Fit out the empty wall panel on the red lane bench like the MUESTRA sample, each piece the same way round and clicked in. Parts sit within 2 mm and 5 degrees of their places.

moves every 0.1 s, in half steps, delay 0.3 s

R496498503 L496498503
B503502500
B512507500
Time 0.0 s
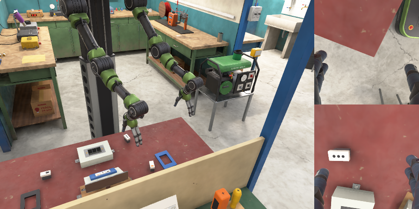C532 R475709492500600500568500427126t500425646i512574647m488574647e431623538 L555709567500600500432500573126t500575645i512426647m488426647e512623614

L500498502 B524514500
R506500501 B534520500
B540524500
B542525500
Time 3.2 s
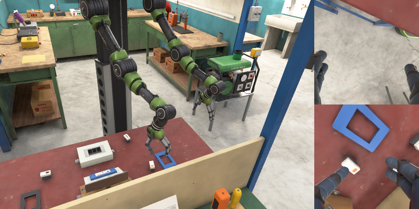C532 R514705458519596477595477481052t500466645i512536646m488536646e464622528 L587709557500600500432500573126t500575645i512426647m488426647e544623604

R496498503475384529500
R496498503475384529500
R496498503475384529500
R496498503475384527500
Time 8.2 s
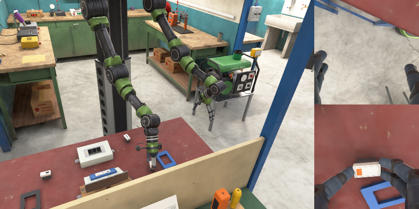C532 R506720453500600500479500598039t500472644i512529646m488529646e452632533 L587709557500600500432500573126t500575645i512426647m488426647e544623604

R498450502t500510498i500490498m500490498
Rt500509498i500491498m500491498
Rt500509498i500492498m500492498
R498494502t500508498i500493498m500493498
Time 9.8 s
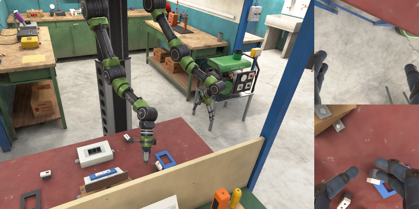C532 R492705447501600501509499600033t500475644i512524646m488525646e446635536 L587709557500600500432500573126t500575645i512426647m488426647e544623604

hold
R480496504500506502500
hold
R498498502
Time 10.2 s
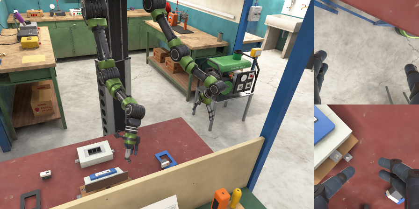C532 R478703448501600500525500597039t500471645i512527647m488528646e439640540 L587709557500600500432500573126t500575645i512426647m488426647e544623604

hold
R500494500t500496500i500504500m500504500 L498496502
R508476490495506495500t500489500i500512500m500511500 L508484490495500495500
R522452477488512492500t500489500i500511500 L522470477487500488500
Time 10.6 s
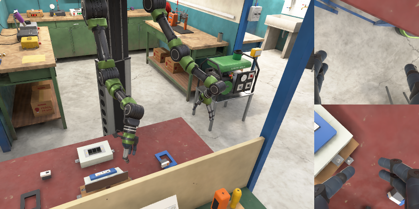C532 R478703448500600500526500597039t500471646i512527647m488528646e439640540 L587709557500600500432500573126t500575645i512426647m488426647e544623604

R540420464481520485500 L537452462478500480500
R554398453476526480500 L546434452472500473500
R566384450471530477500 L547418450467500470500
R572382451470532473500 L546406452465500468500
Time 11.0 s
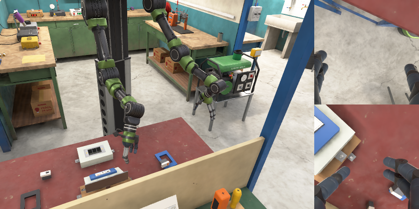C532 R481696444504600494532504595061t500460646i512538647m488538646e440639539 L591705553506600493432509573126t500575645i512426647m488426647e543624605

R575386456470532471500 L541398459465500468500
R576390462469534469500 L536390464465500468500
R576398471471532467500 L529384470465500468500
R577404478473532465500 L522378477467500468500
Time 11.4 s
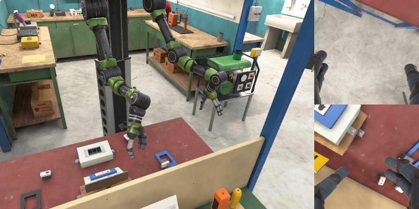C532 R491681436514597479546512588062t500460646i512539647m488538646e444637536 L598693546520595478435530570126t500575645i512426647m488426647e539629609

R575412485472530463500 L513376485467500468500
R572422494474530462500 L507372493467500468500
R565432499476528464500 L500372500467500470500
R556442503481528465500 L495372507468500472500
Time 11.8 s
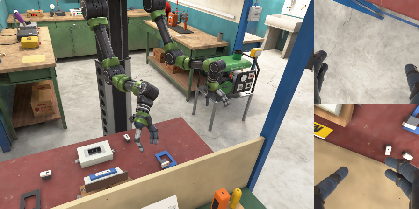C532 R505664431527587459565515574062t500460646i512539647m488538646e449634535 L603672540538584460443555561126t500575645i512426647m488426647e535634614

R538462505496540462500 L488372513468500472500
R521478504514554456500 L484374520470500471500
R509490502530574445500 L478374523470500471500
R502496502540588437500 L473376528472500473500
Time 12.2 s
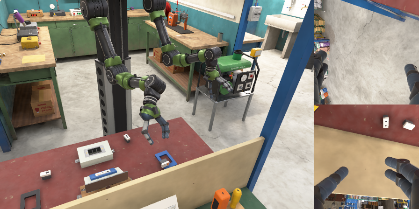C532 R513656431534578448577509563062t500460646i512539647m488538646e453633536 L603655540548571448452571552126t500575645i512426647m488426647e530638618

R498498500546600432500 L468380533473500475500
R496498501549604429500 L465382538473500475500
R496496501551606427500 L465396538475500476500
R496496503551604427500 L468410535480500480500
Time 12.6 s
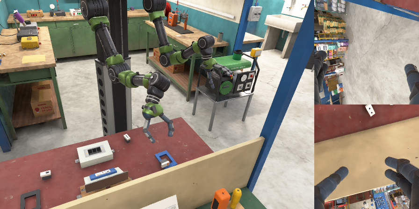C532 R514655431536576446593468517062t500460646i512539647m488538646e457628531 L599633545558552438464585538126t500575645i512426647m488426647e526641623

R496496503551604427500 L473432530485500485500
R496498503551604427500 L478448523487500488500
R496498503551606427500 L487468515
R496498503551606427500
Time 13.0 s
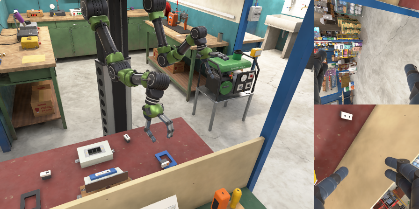C532 R514655431536576445566438457062t500460646i512539647m488538646e457622523 L594619549563539433474592529126t500575645i512426647m488426647e523643626

R496498503552604424500
R496498503550602425500
R498498502545596430500
R499496504541584441500
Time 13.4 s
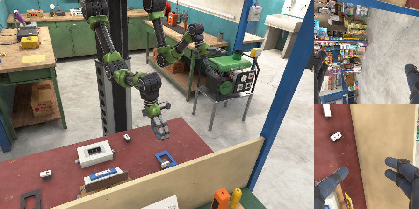C532 R514655431535576445513438422062t500460646i512539647m488538646e453622520 L593616550564536432476593526126t500575645i512426647m488426647e522643627

R509488506535564462500
R520478508533544483500
R533470510533530500500
R539466513536526507500
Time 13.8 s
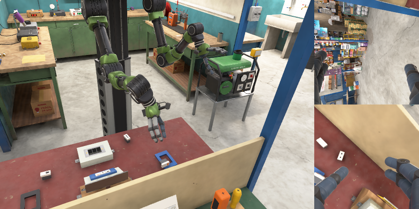C532 R514655431533578447454464419062t500460646i512539647m488538646e448625521 L593616551564536432476593526126t500575645i512426647m488426647e522643627

R540466516537524513500
R536466519540524515500
R533468524538524517500
R530470529538524517500
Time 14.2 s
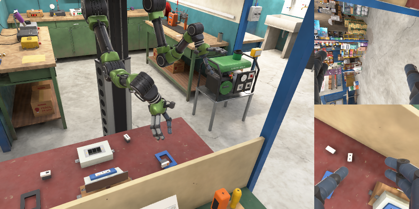C532 R520650433524588459443478421062t500460646i512539647m488538646e453618516 L593616550564536432476593526126t500575645i512426647m488426647e522643627

R525474532538524517500
R521478535538524519500
R516482538538524519500
R512484540538524519500
